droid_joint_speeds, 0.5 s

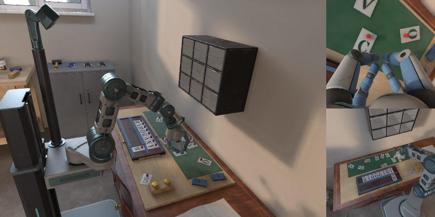R joints 55 -58 8 119 8 33 101, 566 -153 78, 34 -10 -93, -23 -97 2, 15, tips 0 -17 158, 17 0 157, 0 17 158, -17 0 158. Torso joints 511. Base. Camera 91 -989 775, 36 83 -43, 93 -37 4

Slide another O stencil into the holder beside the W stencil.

[-0.14, 0.48, 0.36, -0.46, -0.15, 0.06, 1.18, 0.91, 0.000, 0.000, 0.000, 0.000, 0.000, 0.000, 0.000, 0.000, 0.000, 0.000, 0.000, 0.000, 0.000, 0.000, 0.000, 0.000]
